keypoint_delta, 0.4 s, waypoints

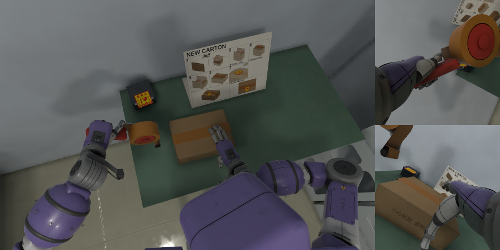R 124 861 221, -20 91 37, -28 -41 87, 96, tips 20 -33 111, 21 130 107, 4 132 108, -12 133 104. L -290 677 225, -40 86 31, -20 24 -95, 0, tips 64 -96 79, 22 -38 76, 4 -39 70, -12 -41 65. Base. Camera 987, 0 94 35, 100 0 0

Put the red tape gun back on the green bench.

R497493499509501504504499501t494501500i500496504m500494504r500494504 L504498507502500500502500500t501501501i500499493m501497494r500498495
